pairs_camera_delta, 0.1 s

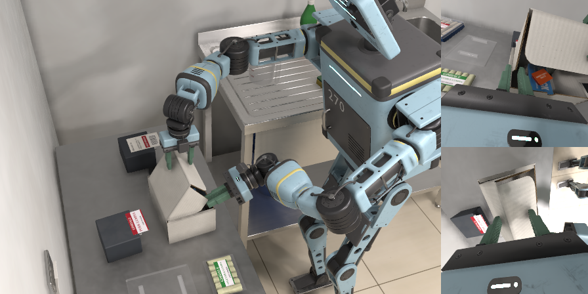R -127 48 1636, -4 76 65, 93 -21 30, 57. L -33 163 1605, -88 48 -1, -34 -61 71, 15. Base. Camera 1329, 0 -75 -67

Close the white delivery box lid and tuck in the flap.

R: position x=+1 y=+4 z=+4 rotation rx=-2.0 ry=-4.1 rz=+4.5 grip=-8 | L: position x=+36 y=-15 z=-13 rotation rx=+0.3 ry=+0.4 rz=-0.5 grip=+40 | base forward=+0 left=+0 turn_left=+0.0
